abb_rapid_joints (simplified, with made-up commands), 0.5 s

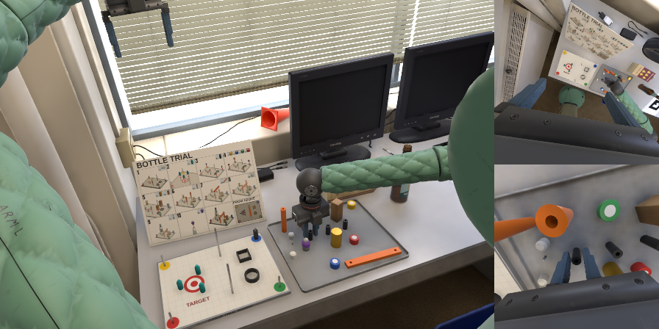R joints 67 49 -87 103 71 -79 63, 743 -248 765, 0 0 -100, -14 -99 0, 24. L joints 119 23 -96 66 -68 106 -135, 897 104 1414, 0 0 -100, 0 -100 0, 110. Torso joints 679. Base. Camera 67 251 1585, 77 -34 -54, -46 -88 -10
T_ROB_R: MoveAbsJ [66.9,49.2,-86.5,103.1,71.2,-79.4,63.2], v10, fine, tool0;
T_ROB_R: g_MoveTo 23.9;
T_ROB_L: MoveAbsJ [119.4,22.6,-95.7,65.5,-67.7,105.9,-135.3], v10, fine, tool0;
T_ROB_L: g_MoveTo 110.0;
Set_torso [679.4];
Set_base [0.0,0.0,0.0];

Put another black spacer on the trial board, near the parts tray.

T_ROB_R: MoveAbsJ [67.6,49.5,-85.9,104.0,72.0,-80.6,63.5], v10, fine, tool0;
T_ROB_R: g_MoveTo 6.9;
